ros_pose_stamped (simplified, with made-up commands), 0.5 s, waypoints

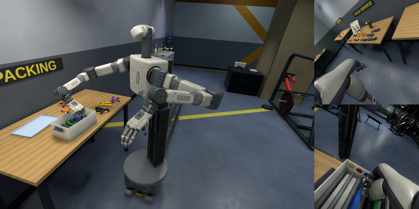R 501 -177 113, -14 -17 -98, -60 80 -6, 4, tips 15 34 125, 15 60 126, 7 44 66, -10 42 59, -22 41 53. L 400 480 303, 0 1 -100, -100 -8 0, 96, tips 15 12 123, 21 -106 124, 4 -106 125, -13 -107 122, -28 -104 102. Base. Camera 688 1000 767, -55 -71 -44, -81 58 7
right_pose: {position: {x: 0.5011, y: -0.1769, z: 0.1128}, orientation: {x: 0.311, y: -0.944, z: 0.060, w: 0.093}}
right_gripper: {position: 0.0037}
right_thumb: {thumb_x: 0.0145, thumb_y: 0.0337, thumb_z: 0.1248}
right_index: {index_x: 0.0154, index_y: 0.0605, index_z: 0.1258}
right_middle: {middle_x: 0.0066, middle_y: 0.0443, middle_z: 0.0657}
right_ring: {ring_x: -0.0100, ring_y: 0.0416, ring_z: 0.0586}
right_little: {little_x: -0.0219, little_y: 0.0412, little_z: 0.0529}
left_pose: {position: {x: 0.3996, y: 0.4802, z: 0.3027}, orientation: {x: -0.736, y: 0.677, z: 0.002, w: 0.003}}
left_gripper: {position: 0.0960}
left_thumb: {thumb_x: 0.0151, thumb_y: 0.0120, thumb_z: 0.1231}
left_index: {index_x: 0.0211, index_y: -0.1057, index_z: 0.1242}
left_middle: {middle_x: 0.0040, middle_y: -0.1062, middle_z: 0.1253}
left_ring: {ring_x: -0.0125, ring_y: -0.1069, ring_z: 0.1215}
left_little: {little_x: -0.0281, little_y: -0.1044, little_z: 0.1022}
base: {forward: 0.0000, left: 0.0000, turn_left: 0.000}

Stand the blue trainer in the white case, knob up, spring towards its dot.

right_pose: {position: {x: 0.5011, y: -0.1769, z: 0.0908}, orientation: {x: 0.311, y: -0.944, z: 0.061, w: 0.092}}
right_gripper: {position: 0.0000}
right_thumb: {thumb_x: 0.0153, thumb_y: 0.0407, thumb_z: 0.1227}
right_index: {index_x: 0.0164, index_y: 0.0529, index_z: 0.1237}
right_middle: {middle_x: 0.0066, middle_y: 0.0443, middle_z: 0.0656}
right_ring: {ring_x: -0.0098, ring_y: 0.0412, ring_z: 0.0591}
right_little: {little_x: -0.0216, little_y: 0.0413, little_z: 0.0529}
left_pose: {position: {x: 0.3990, y: 0.4801, z: 0.3027}, orientation: {x: -0.736, y: 0.677, z: 0.002, w: 0.003}}
base: {forward: -0.0001, left: -0.0001, turn_left: 0.000}
